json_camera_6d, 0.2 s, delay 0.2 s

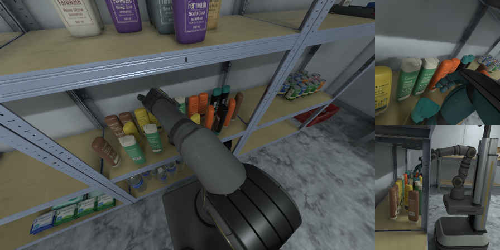R -86 -53 578, -27 46 85, 61 -60 52, 67, tips 12 -1 104, 18 79 106, 3 78 105. Base. Camera 640, 0 -66 -75
{"arm": {"position": [-0.086, -0.053, 0.578], "rotation": [-0.748, -0.652, 0.121, 0.608, -0.601, 0.520], "gripper": 0.067, "thumb": [0.012, -0.001, 0.104], "index": [0.018, 0.079, 0.106], "middle": [0.003, 0.078, 0.105]}, "base": [0.000, 0.000, 0.000]}

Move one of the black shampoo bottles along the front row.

{"arm": {"position": [-0.086, -0.042, 0.592], "rotation": [-0.783, -0.615, 0.096, 0.557, -0.624, 0.549], "gripper": 0.043, "thumb": [0.012, 0.013, 0.105], "index": [0.018, 0.067, 0.106], "middle": [0.003, 0.065, 0.105]}, "base": [0.000, 0.000, 0.000]}
